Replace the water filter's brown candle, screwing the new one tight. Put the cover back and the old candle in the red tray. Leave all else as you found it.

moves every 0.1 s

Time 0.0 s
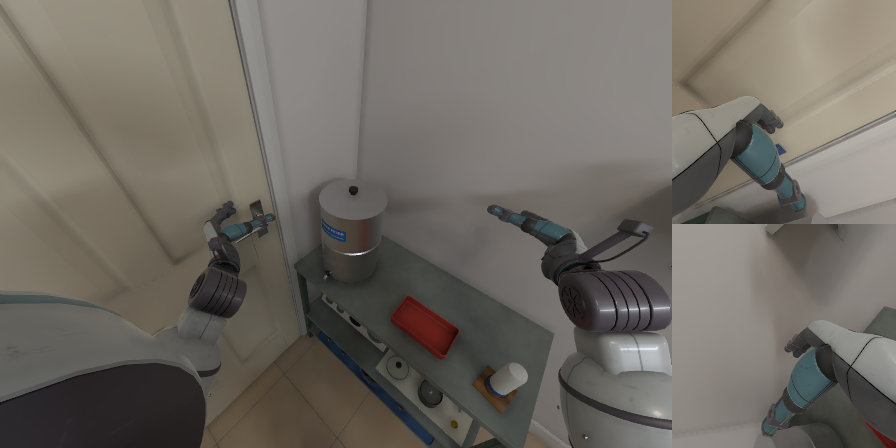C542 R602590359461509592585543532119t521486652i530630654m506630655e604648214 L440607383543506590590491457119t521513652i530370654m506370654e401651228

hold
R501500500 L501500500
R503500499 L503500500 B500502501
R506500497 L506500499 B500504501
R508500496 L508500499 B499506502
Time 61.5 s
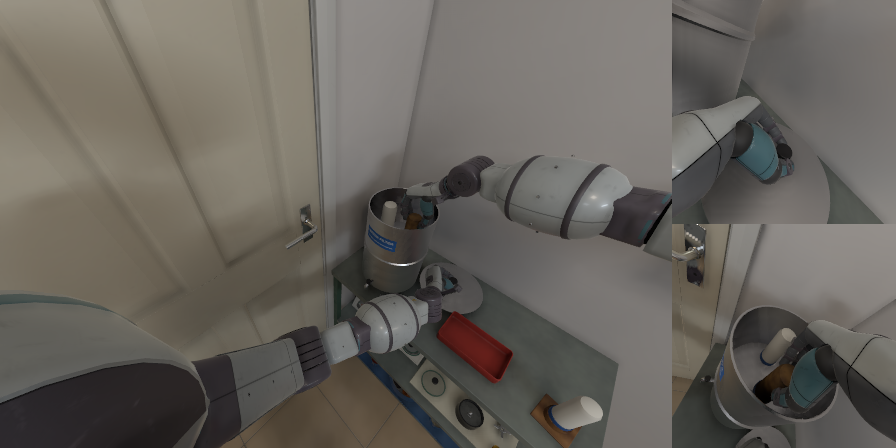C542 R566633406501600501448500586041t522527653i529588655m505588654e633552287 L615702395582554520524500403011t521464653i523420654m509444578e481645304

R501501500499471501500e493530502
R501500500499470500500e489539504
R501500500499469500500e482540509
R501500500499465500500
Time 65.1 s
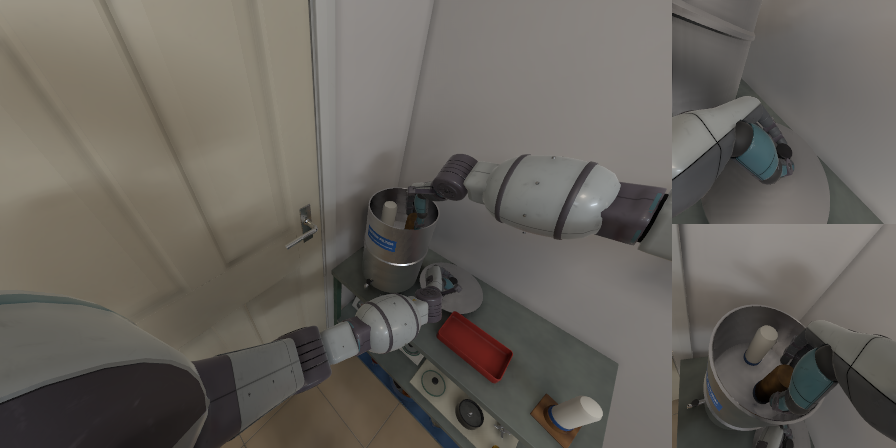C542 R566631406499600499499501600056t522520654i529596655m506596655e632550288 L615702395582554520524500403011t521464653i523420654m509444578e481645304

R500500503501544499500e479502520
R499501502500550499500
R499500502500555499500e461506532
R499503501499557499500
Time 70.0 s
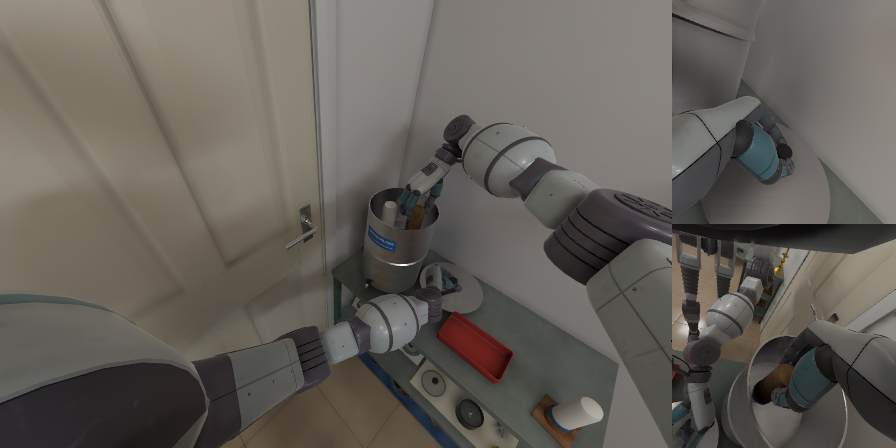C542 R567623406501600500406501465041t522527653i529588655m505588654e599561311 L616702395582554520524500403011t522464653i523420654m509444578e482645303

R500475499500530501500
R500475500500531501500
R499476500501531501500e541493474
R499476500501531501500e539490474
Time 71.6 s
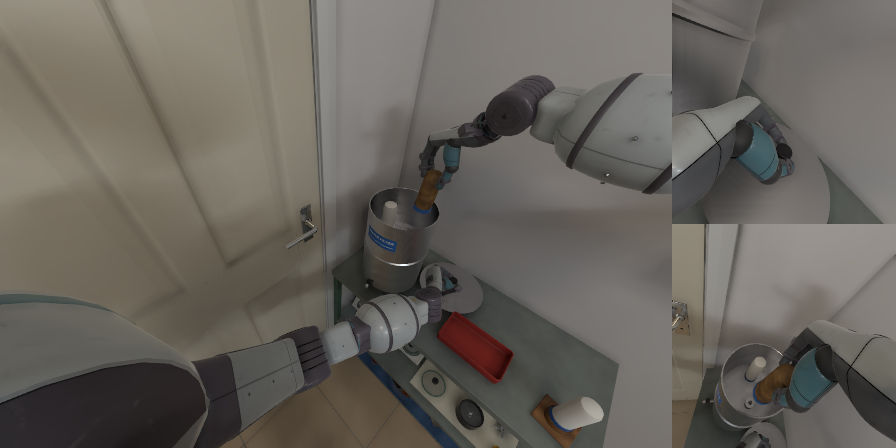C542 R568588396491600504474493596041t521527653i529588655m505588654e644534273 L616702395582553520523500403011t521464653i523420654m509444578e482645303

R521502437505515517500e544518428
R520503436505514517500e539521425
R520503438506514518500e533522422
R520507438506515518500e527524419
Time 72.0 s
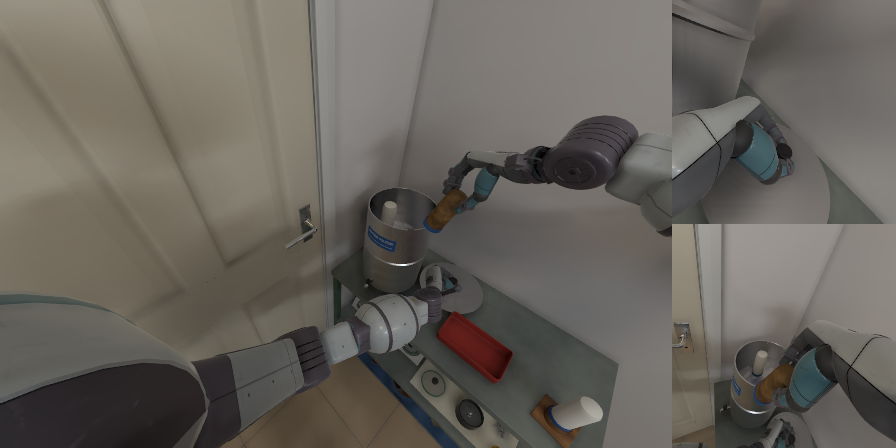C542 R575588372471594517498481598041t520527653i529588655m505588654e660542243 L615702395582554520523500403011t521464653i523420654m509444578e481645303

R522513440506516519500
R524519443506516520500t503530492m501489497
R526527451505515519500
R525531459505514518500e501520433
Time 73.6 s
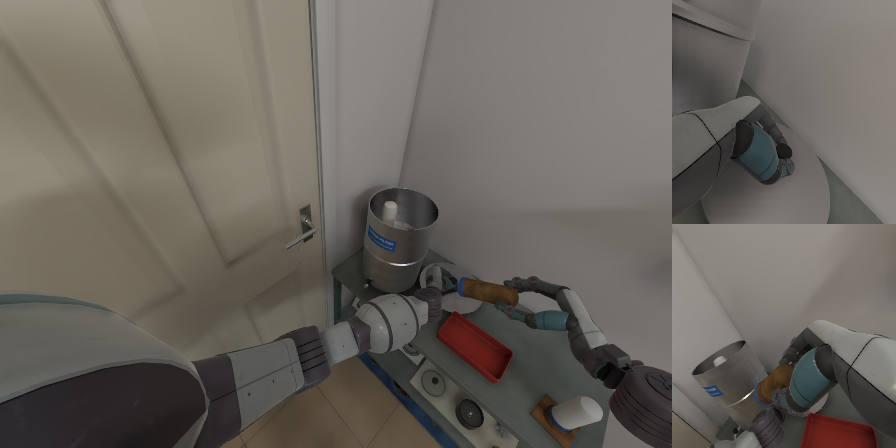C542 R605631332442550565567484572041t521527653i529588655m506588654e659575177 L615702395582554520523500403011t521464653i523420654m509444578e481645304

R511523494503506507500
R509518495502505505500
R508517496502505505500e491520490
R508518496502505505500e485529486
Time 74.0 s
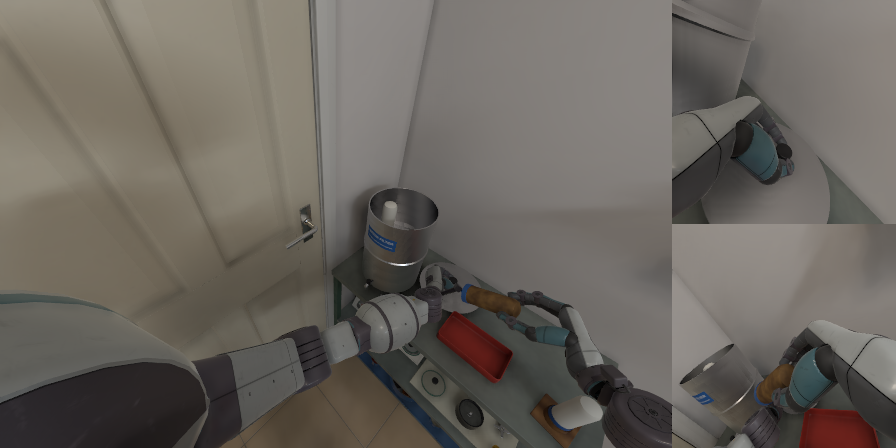C542 R609639330443542571573487567041t521527653i529588655m506588654e656583173 L615702395582554520523500403011t521464653i523420654m509444578e481645304

R508519495502505506500e480535482
R509518495502505506500e476538479
R510525494502506506500e468546477
R511531493503506507500e459554476
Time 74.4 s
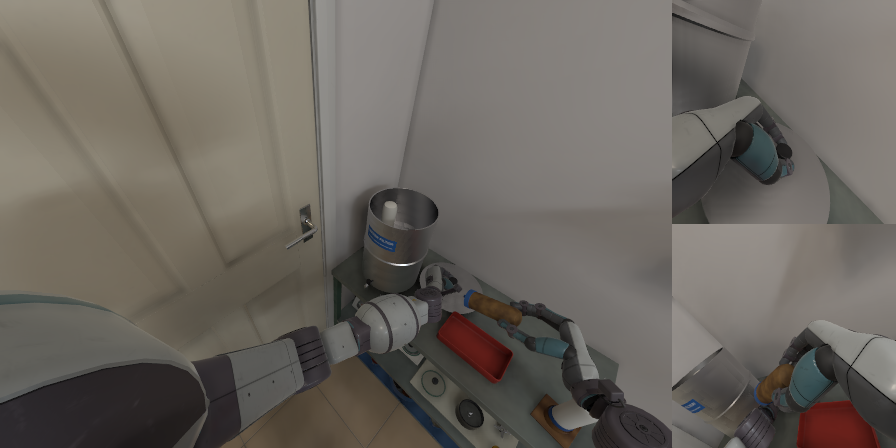C542 R612647328445537575579492561041t521527653i529588655m506588654e646598165 L615702395582554520523500403011t521464653i523420654m509444578e481645304

R511534493503507507500e452557476
R511540493503506507500t505531491
R510544495503506506500
R508550495502505505500
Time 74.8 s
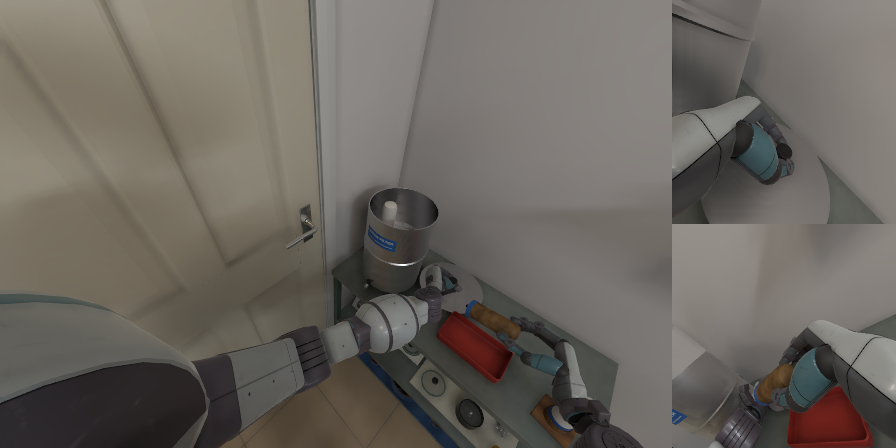C542 R617662325448529581584497555041t521527653i529588655m506588654e625621158 L615702395582554520523500403011t521464653i523420654m509444578e481645304

R504552497501504503500
R502552499501503502500e430552507
R500547500e443540512
R501539501e460527513
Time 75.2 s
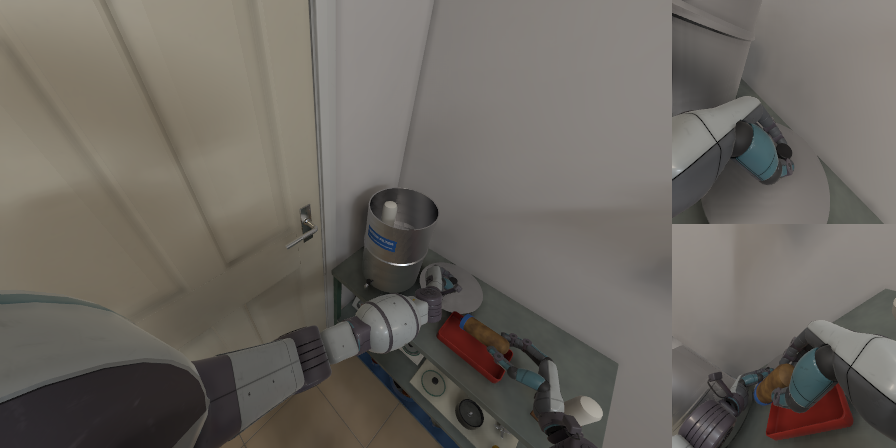C542 R619683324450526583586500552041t522527653i529588655m506588654e599642159 L615702395582554520523500403011t521464653i523420654m509444578e481645304

R500524501500500500500e479514509
hold
R501500500
hold
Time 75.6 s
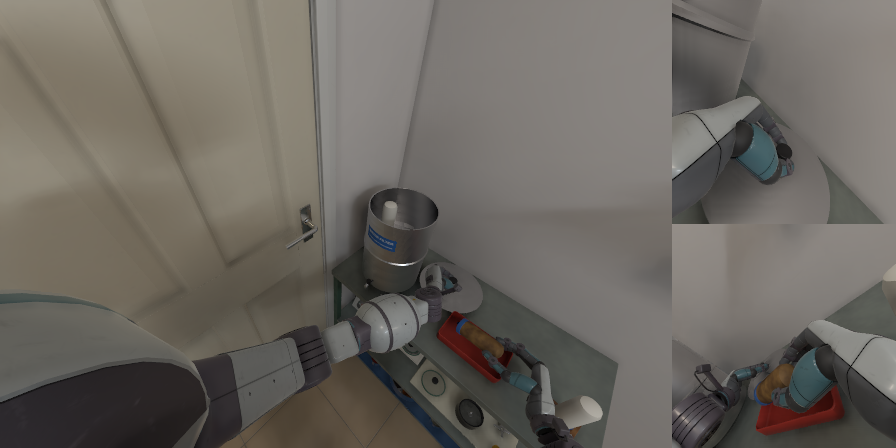C542 R619689324450526583586500552041t522527653i529588655m506588654e593646162 L615702395582554520524500403011t521464653i523420654m509444578e481645304

hold
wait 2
R500499500
R500498500
hold
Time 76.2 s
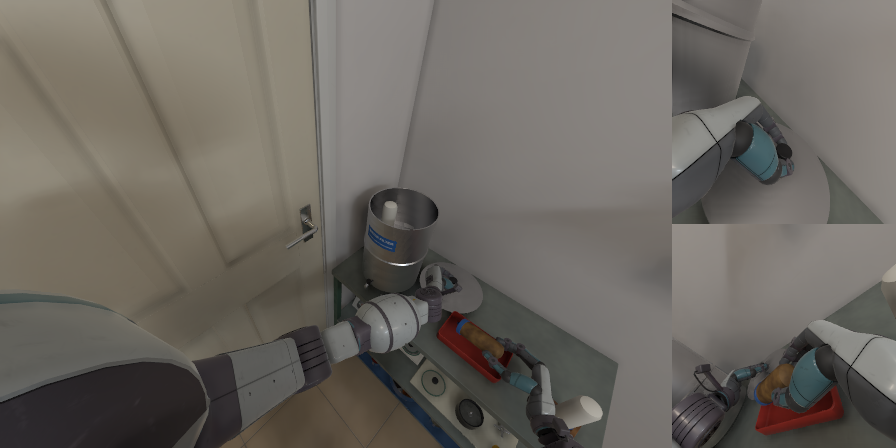C542 R619689324450526583586500552041t522527653i529588655m506588654e594645161 L616702395582554520524500403011t521464653i523420654m509444578e481645304

hold
hold
R501501500
R501503500
R500505500
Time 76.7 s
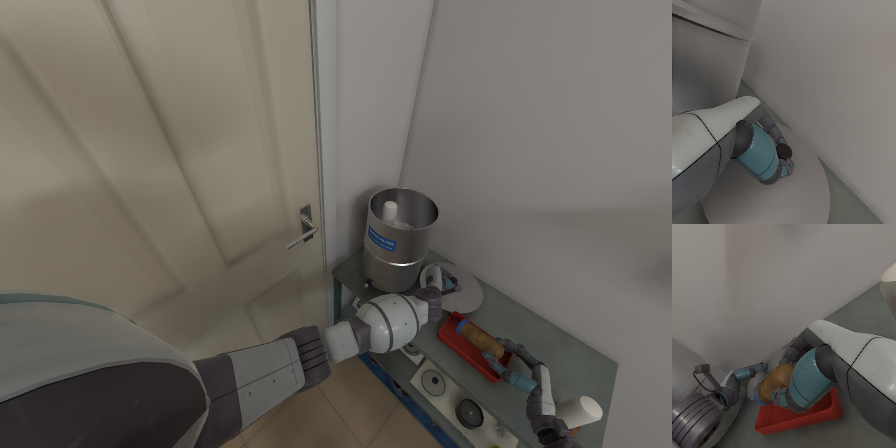C542 R619690324450526583586500552041t522527653i529588655m506588654e594645162 L616702395582554520524500403011t521464653i523420654m509444578e481645304

R500506500
R500506500 Lt502472491
R500505501
R500506501
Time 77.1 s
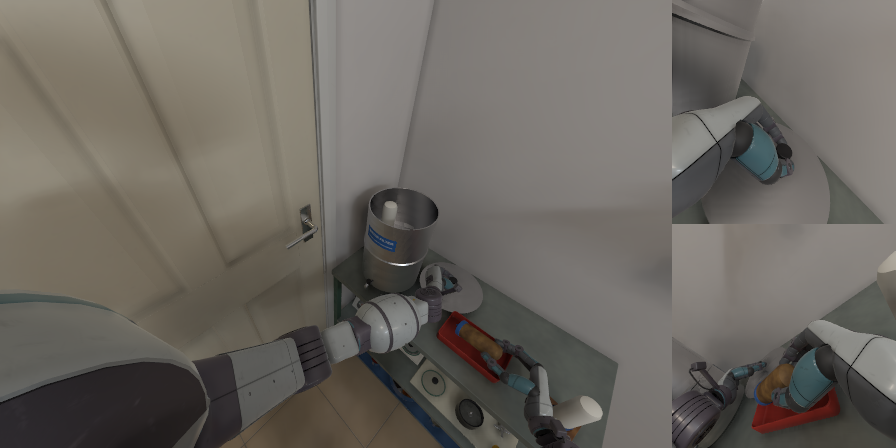C542 R619692324450526583586500552041t522527653i529588655m506588654e591647163 L616702395582554520524500403011t521464653i523420654m509444578e481645304

R500506500
R500506499
R499505500
R500506500
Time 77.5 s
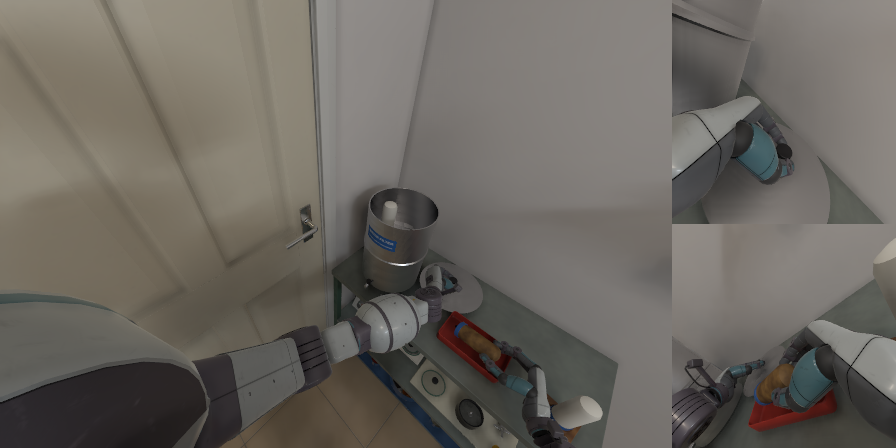C542 R619694324450526583586500552041t522527653i529588655m506588654e589648164 L616702395582554520524500403011t521464653i523420654m509444578e481645304

R500506501
R501506500
R500506500t503531492
R500506500
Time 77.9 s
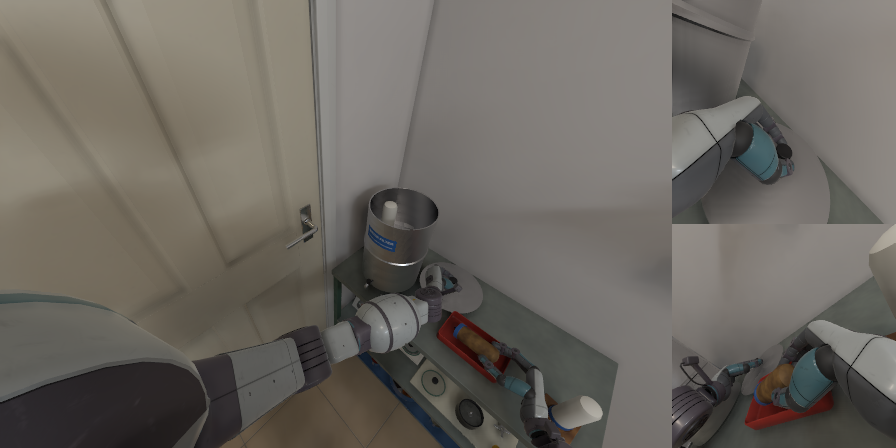C542 R619697324450526583586500552041t522527653i529588655m506588654e588649165 L615702395582554520524500403011t521464653i523420654m509444578e481645304

R500506500
R501505500
R500506500
R500506501
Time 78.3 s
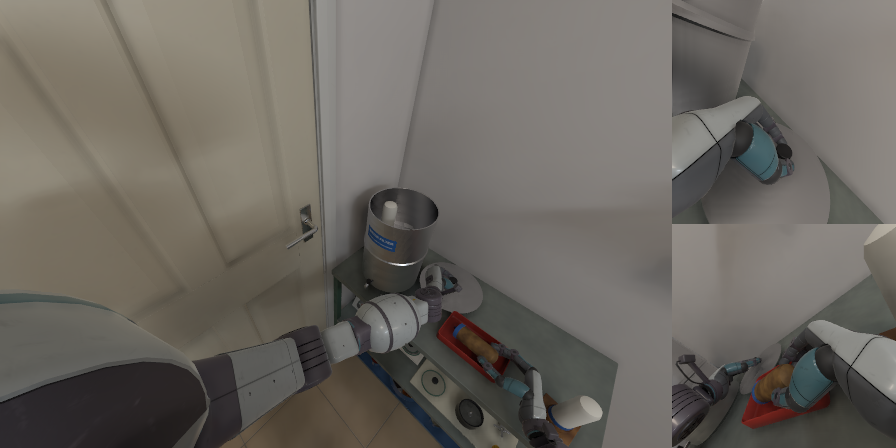C542 R619699324450526583586500552041t522527653i529588654m506588655e586650166 L615702395582554520524500403011t521464653i523420654m509444578e482645304

R500496501 L500500500
hold
hold
hold
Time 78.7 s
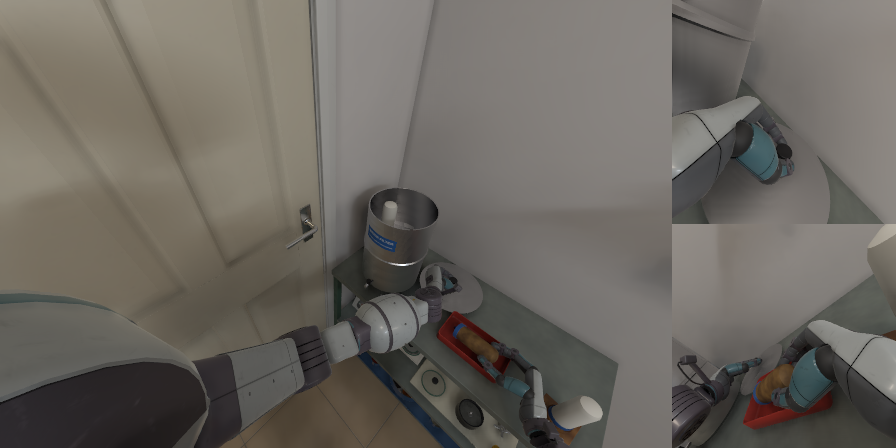C542 R619698324450526583586500552041t522527653i529588654m506588655e587650165 L615702395582554520524500403011t521464653i523420654m509444578e481645304

hold
hold
R500498501t501518496i500489498m501494498
R500497501t500502500i500499500m500499500
Rt500499500i500501500m500501500
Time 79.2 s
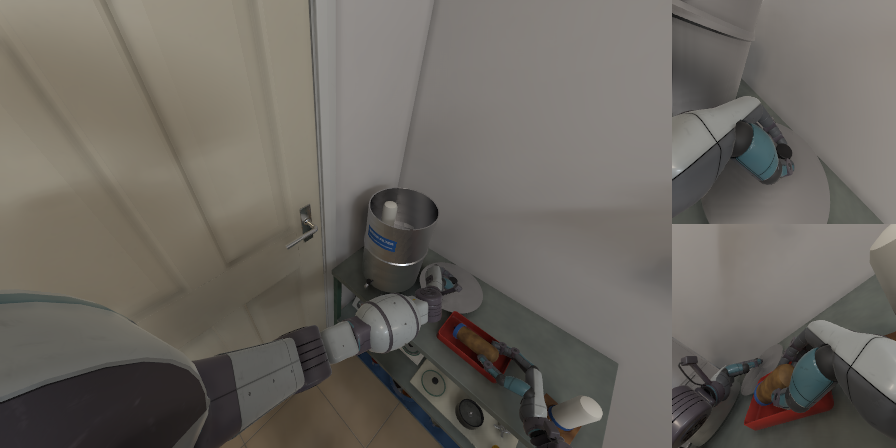C542 R619697324450526583586500552043t521525654i530589655m506589655e587649165 L615702395582554520524500403011t521464653i523420654m509444578e481645304

R500497500
R500489500t501500500i500501500m500501500
R501477500498500499500t501500500i500501500m500501500
R502465498496500497500t501496500i500504500m500504500
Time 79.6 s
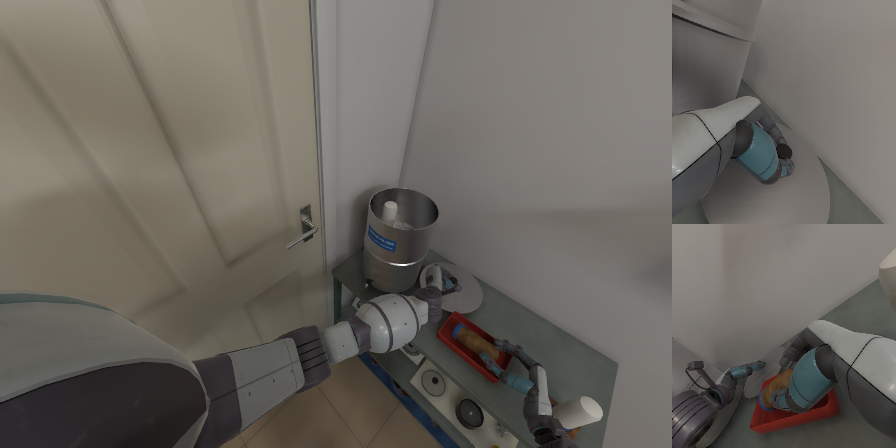C542 R619693325450527583586500551046t521524654i530590655m506590655e592647163 L616702395582554520524500403011t521464653i523420654m509444578e481645304

R503459496494501496500t500493500i500508500m500508500
R503461495492501496500t500491500i500510500m500510500e570448486
R505466493489500494500t500491500i500511500m500510500e571442492
R507472492487500493500t500492500i500509500m500509500e566441499
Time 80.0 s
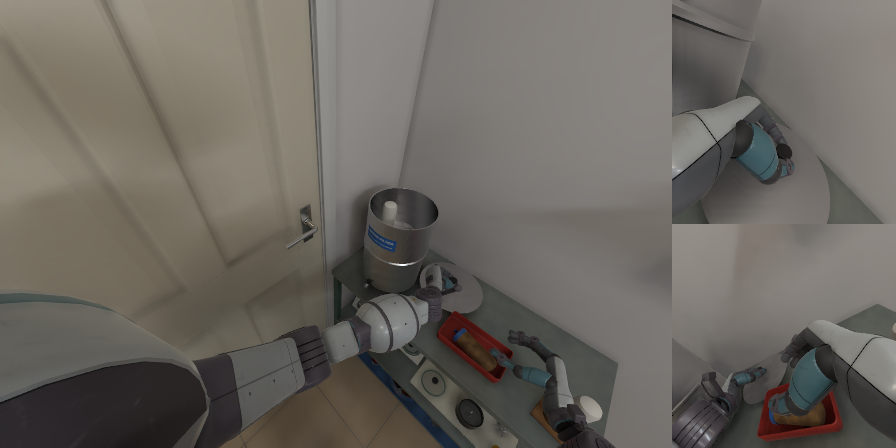C542 R621676322454541579586500550068t522514654i530603655m505602655e618627157 L615702395582554520524500403011t521464653i523420654m509444578e481645304

R509474490485500492500e560439503
R510473489484500491500i500502500e556437508
R511473488482500490500
R511475487481501490500
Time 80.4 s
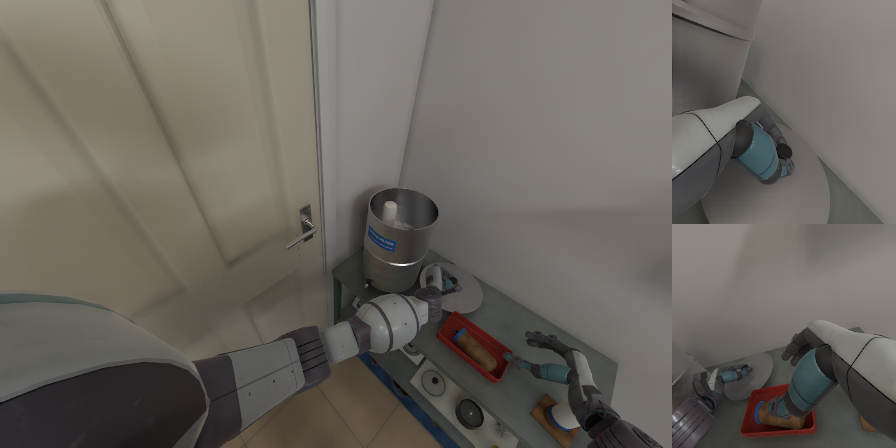C542 R624668318460561569587501549076t522510654i530606655m505606655e641603160 L615702395582554520524500403011t521464653i523420654m509444578e481645304

R512474488482501490500
R512476487482500490500
R514480485482500490500
R516484483481501490500
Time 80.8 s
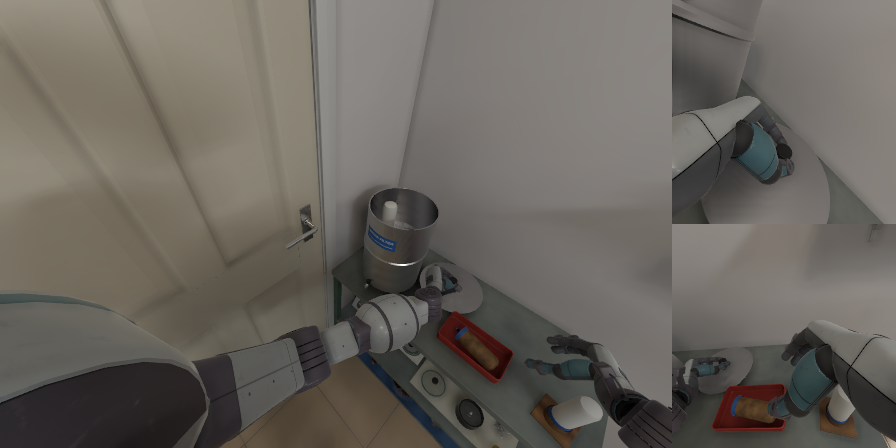C542 R631659310473583549588501547076t522510654i530606655m505606655e653583165 L615702395582554520524500403011t521464653i523420654m509444578e481645304

R517489481481501490500
R519492481482500490500
R520496480482500490500
R521498479482501490500
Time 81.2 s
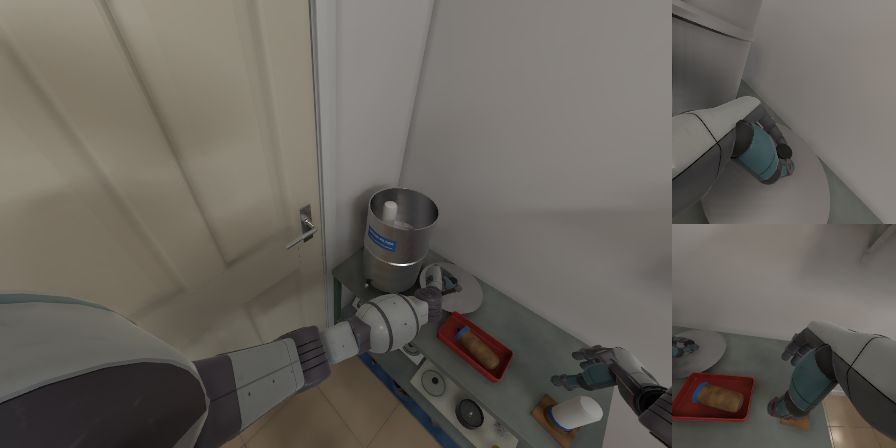C542 R638657302484594530589500546076t522510654i530606655m505606655e656574167 L615702395582554520524500403011t521464653i523420654m509444578e481645304

R521501478482501490500
R522506477482501490500
R522513478485501491500
R519520481489501494500
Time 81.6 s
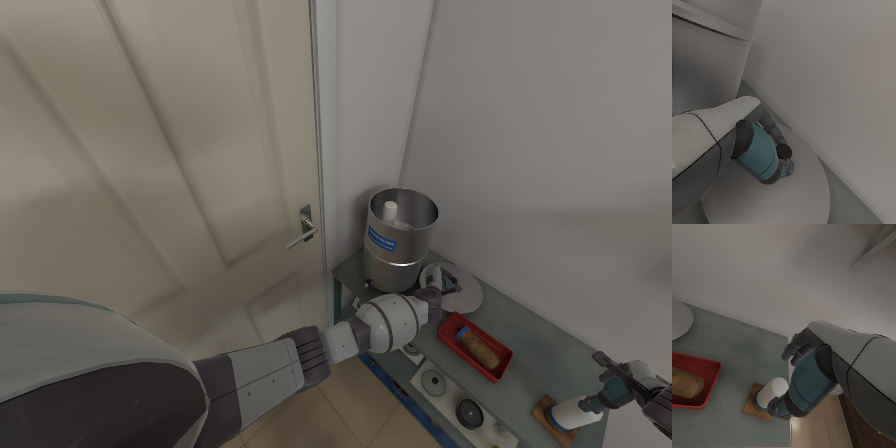C542 R648661289498600505589500545076t522510654i530606655m505606655e657573168 L615702395582554520524500403011t521464653i523420654m509444578e481645304

R513517488493501496500
R505509495
hold
hold
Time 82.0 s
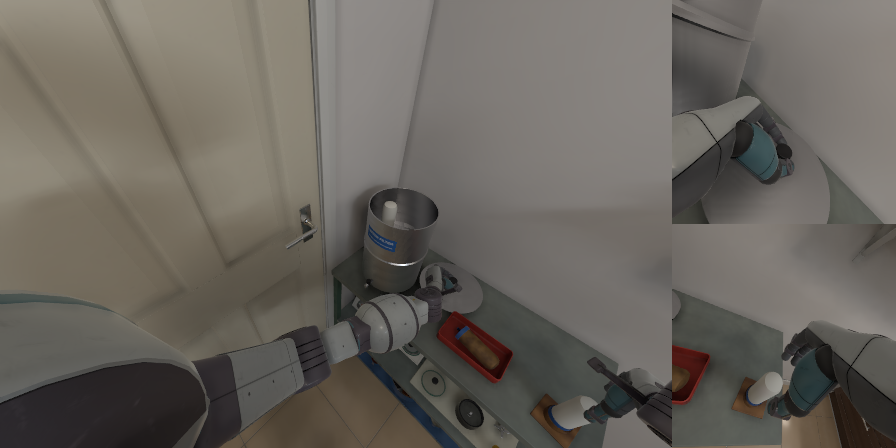C542 R650664287500600500590500544076t522510654i530606655m505606655e657575168 L615702395582554520524500403011t521464653i523420654m509444578e481645304

hold
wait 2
R500501500
R500503500
hold
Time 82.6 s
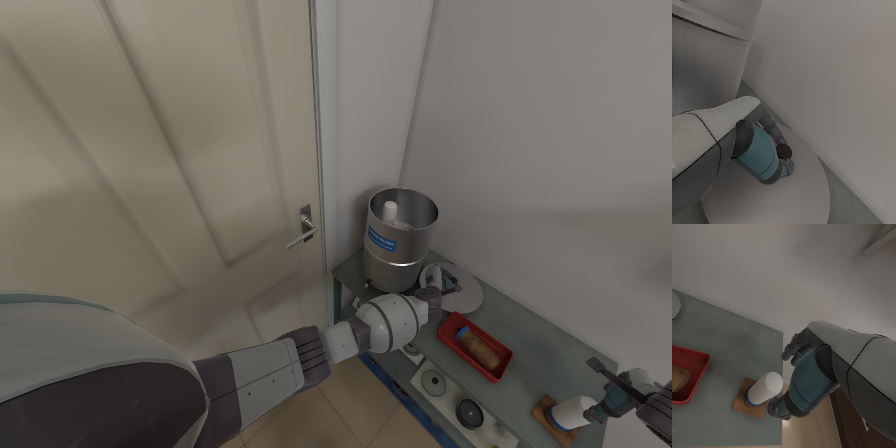C542 R650664287500600501590499544076t522510654i530606655m505606655e656576168 L615702395582554520524500403011t521464653i523420654m509444578e481645304

hold
hold
R501514503t500501500i500499500m500498500
R502527505t500504500i500496500m500495500 Lt503472491
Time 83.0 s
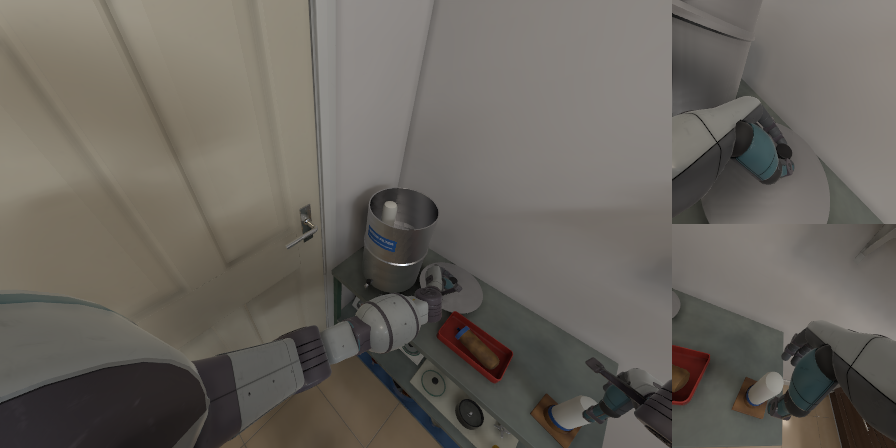C542 R650666288501600501590499544075t522510654i530606655m505606655e656577169 L615702395582554520524500403011t521464653i523420654m509444578e481645304

R502532505m500495500e495521506
R502526503i500496500m500495500e496515505
R501520501t500503500i500495500m500494500
R499517500t500503500m500494500
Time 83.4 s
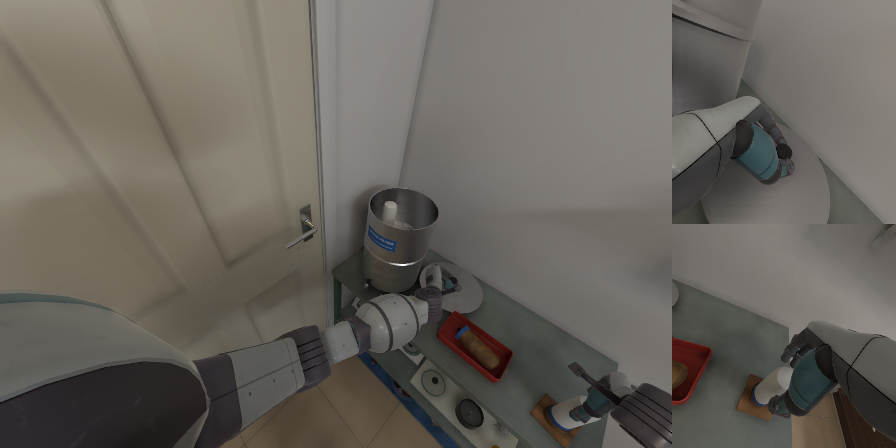C542 R651677289500600500590500544066t522514654i530601655m506599655e654585171 L615702395582554520524500403011t521464653i523420654m509444578e481645304

R500509500t500503500i500495500m500494500
Rt500503500i500495500m500494500
Rt500504500i500495500m500494500
Rt500504500i500494500m500494500
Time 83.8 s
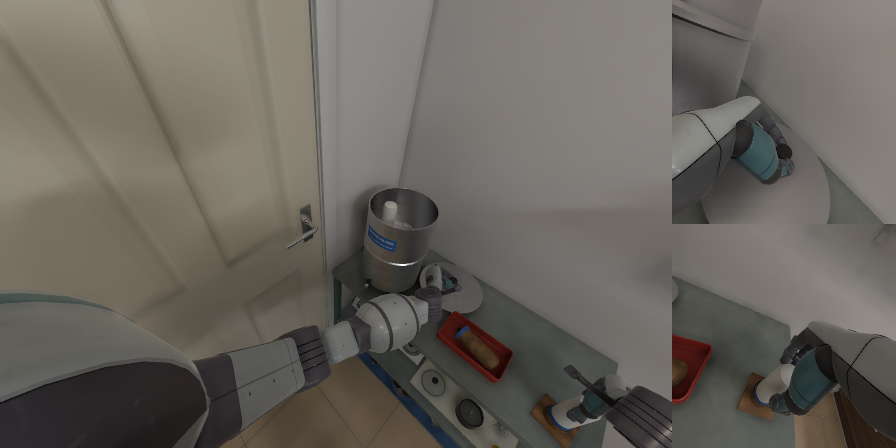C542 R651680289500600501590499544056t522517654i530595655m506593655e654586171 L615702395582554520524500403011t521464653i523420654m509444578e481645304

Rt500504500i500494500m500494500
Rt499505500i500494500m500500499
Rt499505500i500494500
Rt500506500i500494500
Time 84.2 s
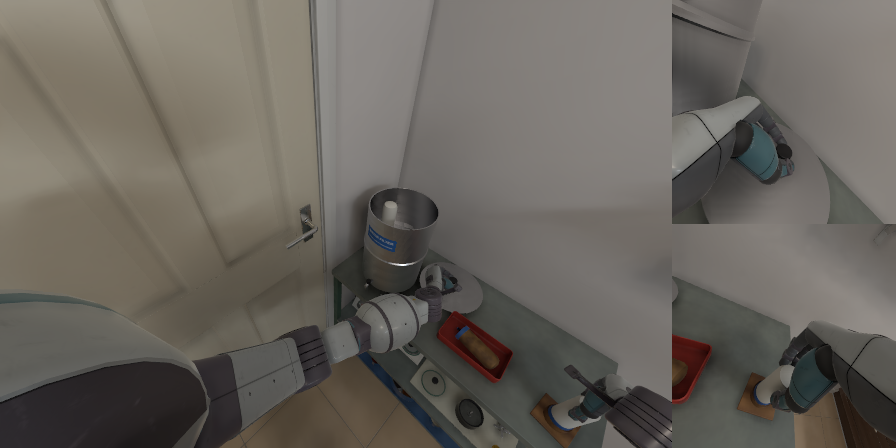C542 R651680289500600501590499544045t521523654i530588655m506590654e654586171 L615702395582554520524500403011t521464653i523420654m509444578e481645304

Rt501505499i500496499m500497500
Rt502517497i500489497m500493499
Rt503527493i500482494m501490497
Rt503531492i500480494m501490497
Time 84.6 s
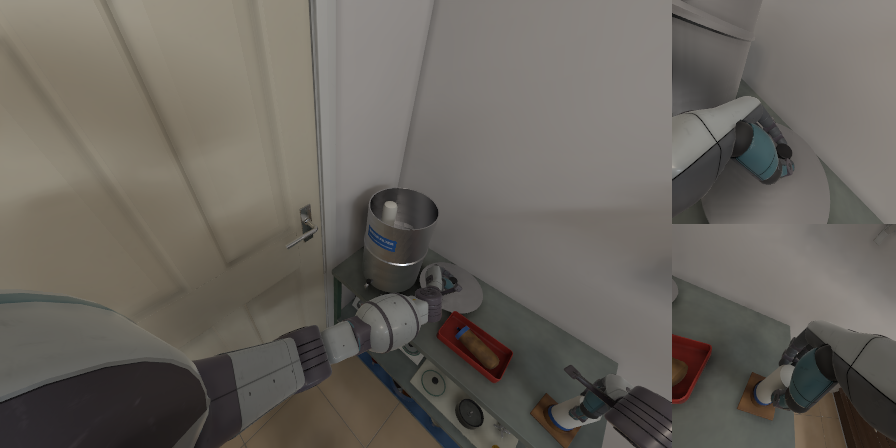C542 R651680289500600500590499544041t522525653i530586654m506588654e654586171 L615702395582554520524500403011t521464653i523420654m509444578e481645304

Rt503531492i499479494m501489497
hold
Rm500489497
R500500500
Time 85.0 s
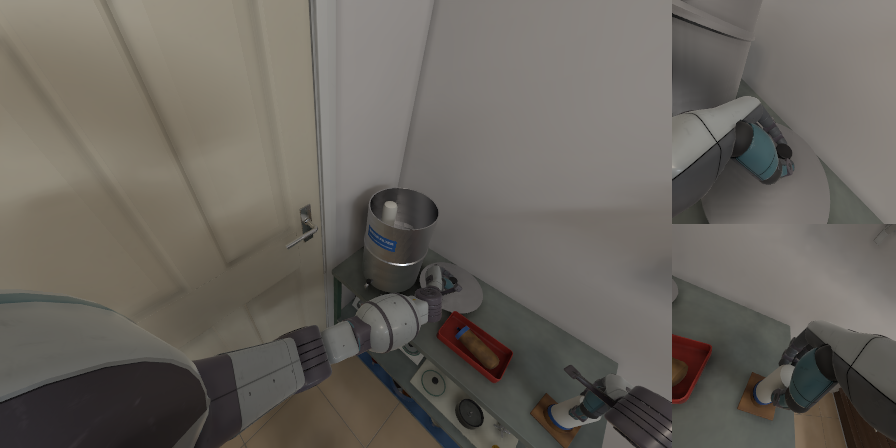C542 R651680289500600501590499544040t522525653i530586654m506587654e654586171 L615702395582554520524500403011t521464653i523420654m509444578e481645304

Rt502525494i500483496m500492498
R499500499t501522495i500485496
hold
hold
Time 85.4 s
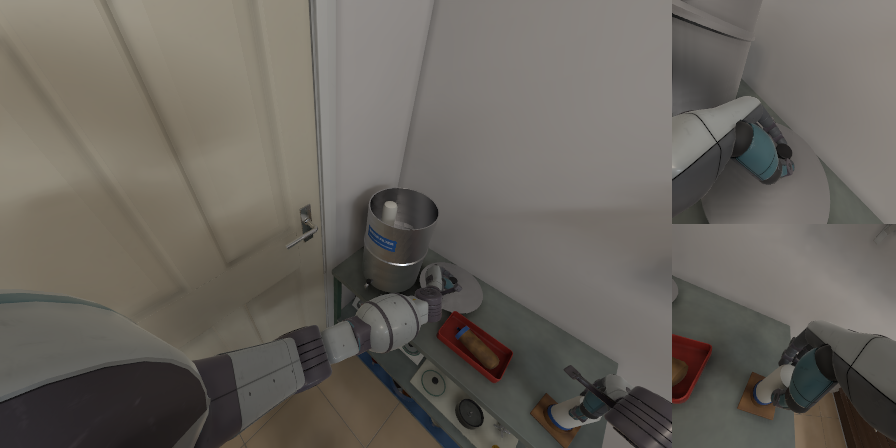C542 R651680289501600501590499544041t522525653i531586654m505587654e654586171 L615702395582554520524500403011t521464653i523420654m509444578e481645304

R500500500
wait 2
R500486500
R499471501500499500500
R497453506500498500500t501524495i499484496
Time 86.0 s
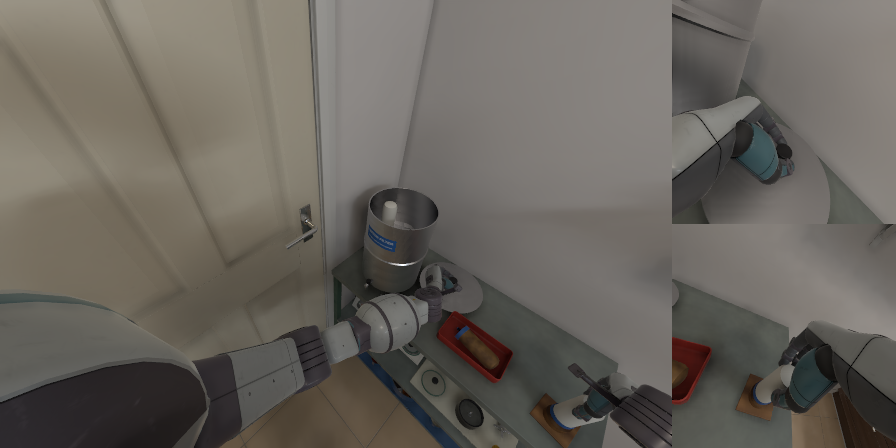C542 R651677289501600501590499544041t522525653i531586654m505587654e655583170 L615702395582554520524500403011t521464653i523420654m509444578e481645304

R491447511500495501500t501522495
R484446522500492500500t502525494i499483496m501491497
R477452531500488500500t502528493i499481495m501490497
R472457538500486500500t502531492i499479494m501489497
